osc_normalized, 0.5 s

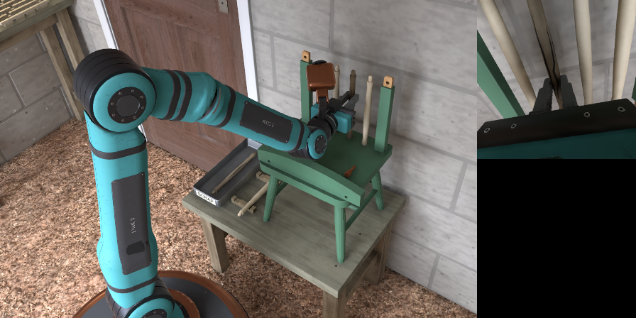R 679 -413 417, 93 -35 0, 35 93 0, 16. Camera -439 -550 1242, 67 30 -68, 32 -94 -11

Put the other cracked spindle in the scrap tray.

[0.000, -0.003, 0.289, 0.000, 0.000, 0.000, 1.00]
